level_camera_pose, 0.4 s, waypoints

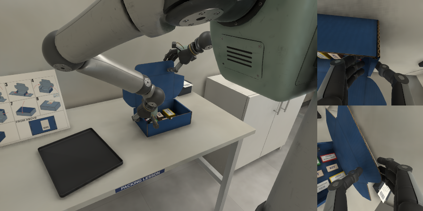R 61 295 970, -64 61 46, -1 -60 80, 35, tips 0 -27 145, 23 26 147, 0 26 147, -23 26 146. L -70 511 795, -27 79 56, -88 3 -47, 22, tips 0 19 144, 23 -21 147, 0 -21 146, -23 -21 146. Base. Camera 577, 1 48 88, 100 -2 0
R515574493436561546499440580035t500500500i500500500m500500500r500500500 L482628449473579556412503453022t500500500i500500500m500500500r500500500 B500500500

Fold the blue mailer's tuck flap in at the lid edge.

R515574492437548560512429569022t500506500i500494500m500494500r500493500 L482628449473579556412503453012t500497500i500508500m500506500r500506500
